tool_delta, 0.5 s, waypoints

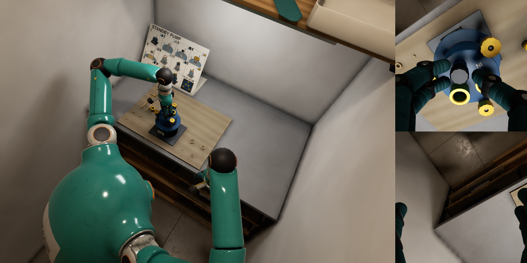R 123 786 296, 0 100 0, -49 0 87, 126, tips 0 -75 146, 12 74 147, -12 74 147. L -61 946 763, 1 100 0, -44 0 90, 25, tips 0 21 146, 12 -20 146, -12 -20 147. Base. Camera 1145, 9 82 57, 99 -11 0

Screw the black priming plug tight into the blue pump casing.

R500500500 L501500501500500442487t500492500i500507500m500507500 B500500500
